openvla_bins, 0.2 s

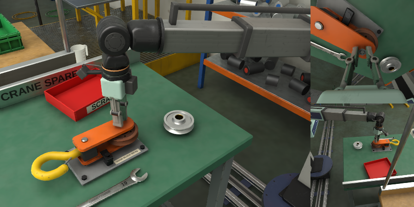R -92 37 771, 0 81 59, 30 -56 77, 18. Base. Camera 581, 0 -81 -59

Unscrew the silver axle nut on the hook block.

128 128 128 128 128 128 25 128 128 128
